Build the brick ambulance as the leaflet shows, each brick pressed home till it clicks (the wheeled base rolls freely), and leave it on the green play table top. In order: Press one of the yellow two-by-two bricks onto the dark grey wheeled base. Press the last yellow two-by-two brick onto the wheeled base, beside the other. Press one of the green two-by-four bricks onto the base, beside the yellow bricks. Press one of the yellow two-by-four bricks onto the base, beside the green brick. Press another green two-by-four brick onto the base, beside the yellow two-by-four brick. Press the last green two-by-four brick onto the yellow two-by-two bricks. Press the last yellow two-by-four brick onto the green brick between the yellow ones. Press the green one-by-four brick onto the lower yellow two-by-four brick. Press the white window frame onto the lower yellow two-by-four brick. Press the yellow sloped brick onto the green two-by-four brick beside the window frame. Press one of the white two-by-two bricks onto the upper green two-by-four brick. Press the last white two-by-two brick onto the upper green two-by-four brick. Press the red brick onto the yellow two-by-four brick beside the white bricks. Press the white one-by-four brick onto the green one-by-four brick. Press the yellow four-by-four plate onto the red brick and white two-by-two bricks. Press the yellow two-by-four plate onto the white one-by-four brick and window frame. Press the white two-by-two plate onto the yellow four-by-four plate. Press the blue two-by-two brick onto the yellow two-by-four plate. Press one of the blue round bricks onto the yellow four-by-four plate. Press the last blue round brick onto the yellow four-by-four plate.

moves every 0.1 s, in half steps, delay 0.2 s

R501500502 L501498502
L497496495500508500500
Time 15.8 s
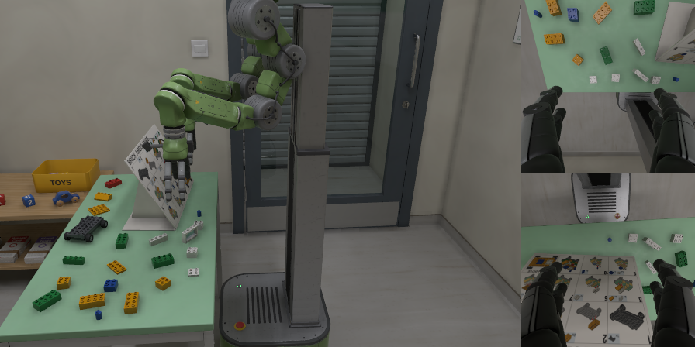C523 R432633607500600500506500400126t518426647i518574647m482574647r482426647e481586664 L438630533500600500495500600126t518574647i518426647m482426647r482574647e498587576

L485492486500520500500
L475486471500536500500
L469480456500552500500e457486467
L471476445500564500500e456476465
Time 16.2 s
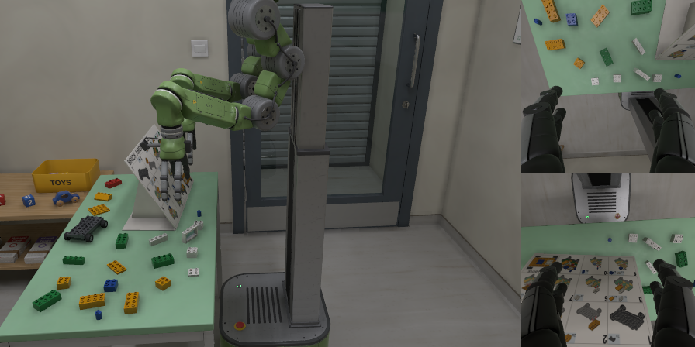C523 R432633607500600500506500400126t518426647i518574647m482574647r482426647e481586664 L436629531500600500504500600126t518574647i518426647m482426647r482574647e497587575

L479476439498568501500e460472465
L490474438498568501500e467474467
L501472440498568501500e472478468
R504498502 L511474440498568501500e479480471
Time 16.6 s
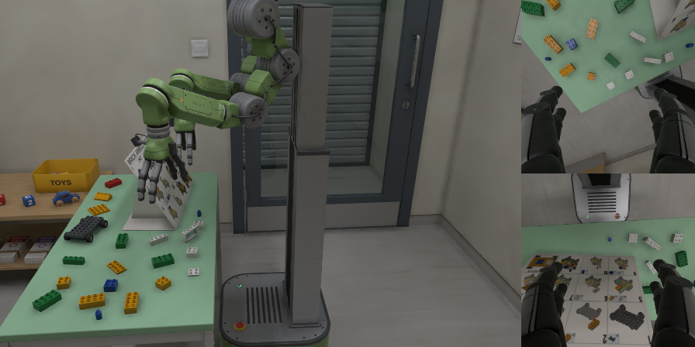C523 R431633607500600500506500400126t518426647i518574647m482574647r482426647e481585664 L430624519500600500548499588126t518574647i518426647m482426647r482574647e487583568

L520474439498568501500e485478472
L531474441500568500500e491474474
L538474443498568501500e495474476
L548474446498568501500e502476482
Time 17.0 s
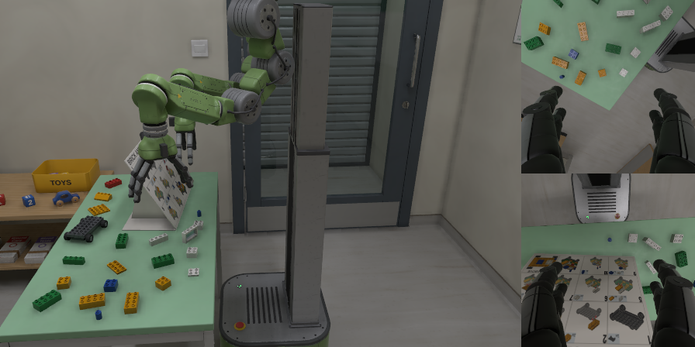C523 R432633607500600500506500400126t518426647i518574647m482574647r482426647e481585664 L433619505500600501584500554126t518574647i518426647m482426647r482574647e483578561

L554474449497568500500e504478482
L562474453499570498500e507484483
L570474457499570498500e508488484
L577474460497568500500e511494485
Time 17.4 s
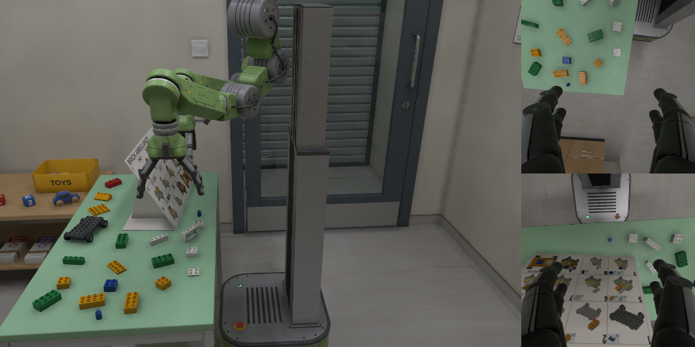C523 R432633607500600500506500400126t518426647i518574647m482574647r482426647e481585664 L442614494500600501600500507126t518574647i518426647m482426647r482574647e482573556

L582474464497568500500e514492488
L584474470499566498500e515490490
L584476477499564498500
L573480485499554498500
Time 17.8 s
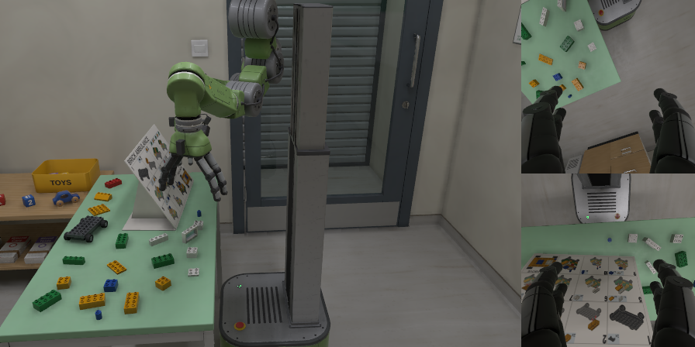C523 R432633607500600500506500400126t518426647i518574647m482574647r482426647e481585664 L459609485499600500591501458126t518574647i518426647m482426647r482574647e485571553

L556484492499540498500
L534488496499524498500
hold
hold
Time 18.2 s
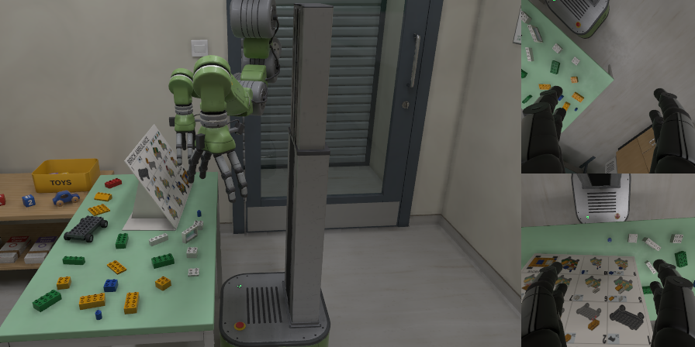C523 R432633607500600500506500400126t518426647i518574647m482574647r482426647e481585664 L472605481500600500571500429126t518574647i518426647m482426647r482574647e488570552

hold
L502500503
B501501501
L502498503 B505505508
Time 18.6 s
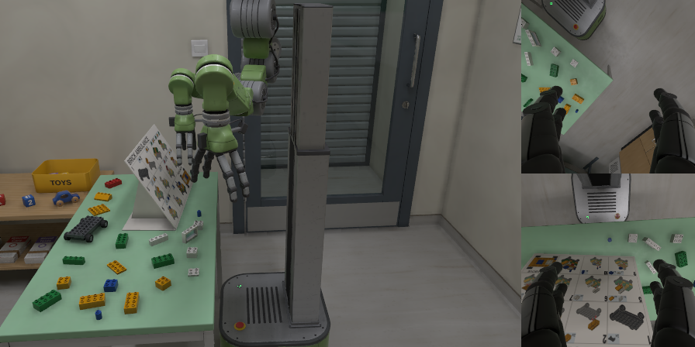C523 R432633607500600500506500400126t518426647i518574647m482574647r482426647e481585664 L473605481500600500569500428126t518574647i518426647m482426647r482574647e488570552

B512514520
B520524534
B528533547
B533541557
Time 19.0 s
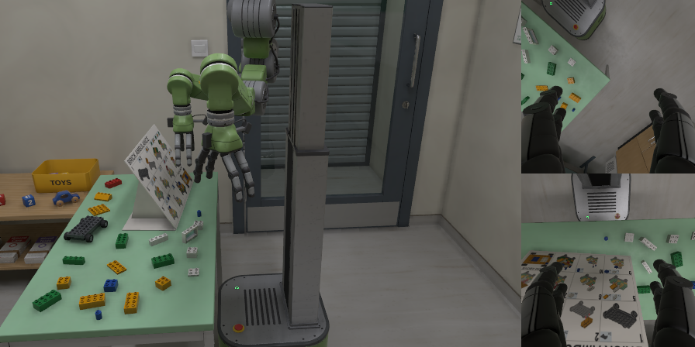C523 R430633601500600499509499400126t518426647i518574647m482574647r482426647e478585661 L476604478500600499572499431126t518574647i518426647m482426647r482574647e488570549

B538547565
B540551570
B541552572
B541552572
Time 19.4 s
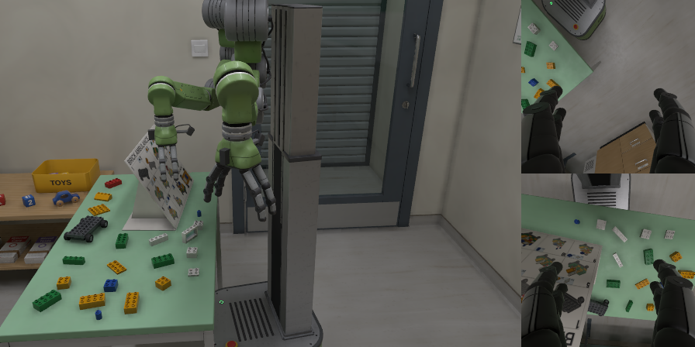C523 R421633568500600500526500404126t518426647i518574647m482574647r482426647e461585638 L488605454500600500583500444126t518574647i518426647m482426647r482574647e488570529

B539549569
B535544562
B530537553
B525529542
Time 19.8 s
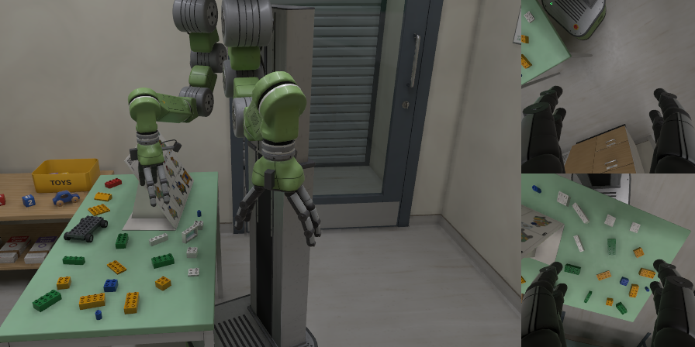C523 R420633528500600500546500411126t518426647i518574647m482574647r482426647e444585604 L508605429500600500593500462126t518574647i518426647m482426647r482574647e493570503

B518521530
B509511515
hold
hold
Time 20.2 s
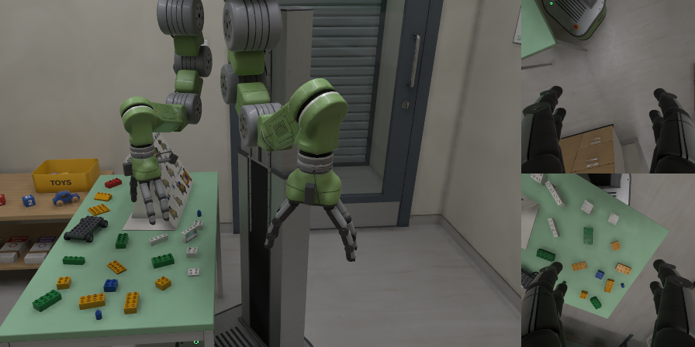C523 R423633506500600501555500417126t518426647i518574647m482574647r482426647e437585583 L521606418500600500596500473126t518574647i518426647m482426647r482574647e499570489

hold
hold
hold
hold
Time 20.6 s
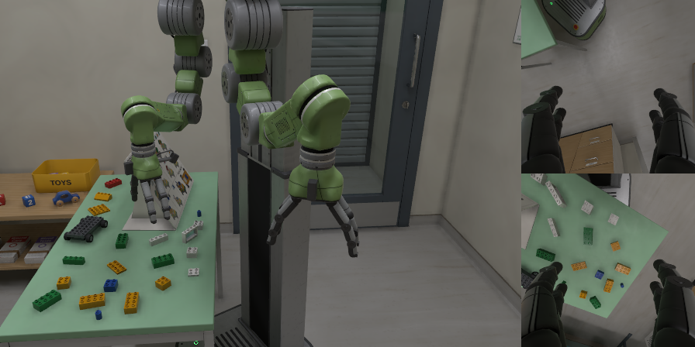C523 R423633508500600500555500417126t518426647i518574647m482574647r482426647e437585581 L522605420500600500596500473126t518574647i518426647m482426647r482574647e499570488

hold
hold
hold
hold
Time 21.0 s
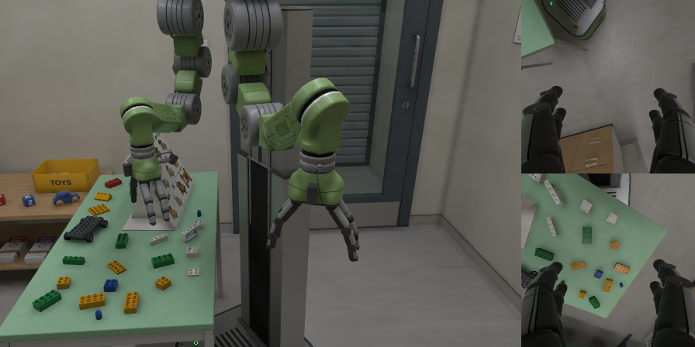C523 R423633506500600500555500417126t518426647i518574647m482574647r482426647e437585581 L522605418500600500596500473126t518574647i518426647m482426647r482574647e499570487

R501502502t500503500i500497500m500497500r500503500
R502506499500498500500t500509500i500491500m500491500r500509500
R500512497500496500500t500512500i500488500m500488500r500512500
R500518497500496500500t500510500i500489500m500489500r500511500
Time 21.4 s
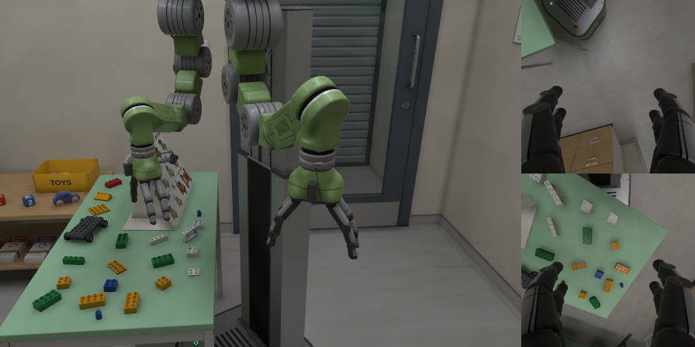C523 R423633506500600500555500417126t518428647i518572647m482572647r482428647e437585581 L522605419500600500596500473126t518574647i518426647m482426647r482574647e499570487

R500524497500494500500t500507500i500489500m500489500r500511500
R502530499500494500500t500506500i500489500m500489500r500511500
R502534499498492501500t500505500i500489500m500489500r500511500
R502538496498492501500t500506500i500489500m500489500r500511500
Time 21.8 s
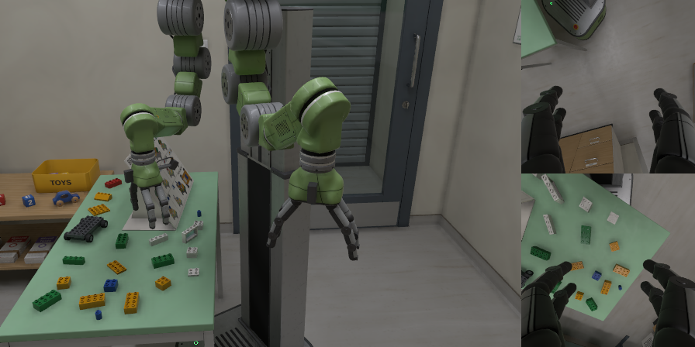C523 R423638505500600501559500419100t518441647i518557647m482557647r482443647e437587580 L522605419500600500596500473126t518574647i518426647m482426647r482574647e499570487

R504542495499490498500t500507500i500489500m500489500r500511500
R504544495499490498500t500508500i500489500m500489500r500511500
R501542494498492501500t500509500i500489500m500489500r500511500
R501542494498492501500t500509500i500490500m500490500r500510500
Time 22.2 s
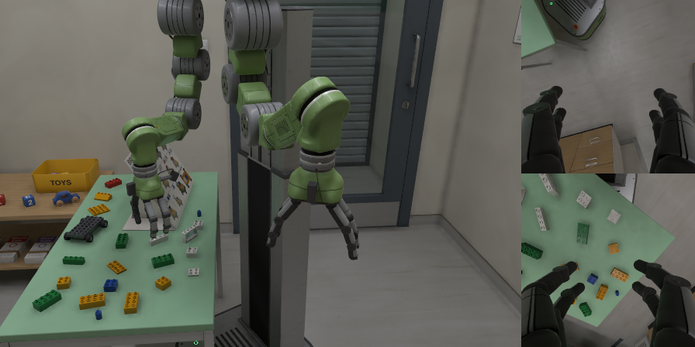C523 R423646504500600501564500423078t518449647i518544647m482544647r482456647e437589580 L522605419500600500596500473126t518574647i518426647m482426647r482574647e499570487

R502544496499490498500t500509500i500495500m500495500r500505500
R502544496499490498500t500509500i500496500m500496500r500504500
R502544496498490501500t500502499i500494499m500494499r500506499
R503542493498490501500t500512497i500479494m500479494r500521494
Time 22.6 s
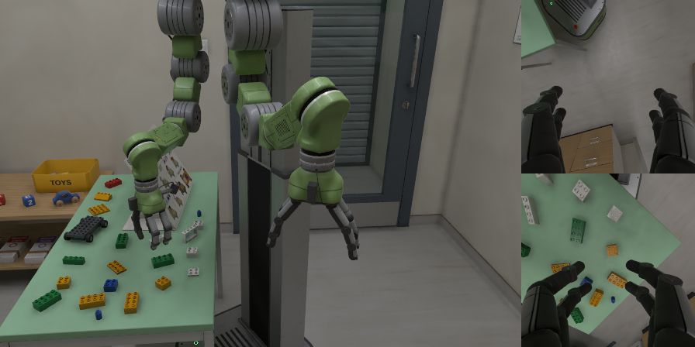C523 R424656502501600501569500427057t518460647i518534647m482534647r482466647e436591578 L522605419500600500596500473126t518574647i518426647m482426647r482574647e499570487

R504542495498492501500t500504500i500500499m500500499r500500499
R502542496497492500500t500510499i500492498m500492498r500508498
R502540496499492498500t500499502i500511503m500511503r500489503
R500536497500492500500t500498501
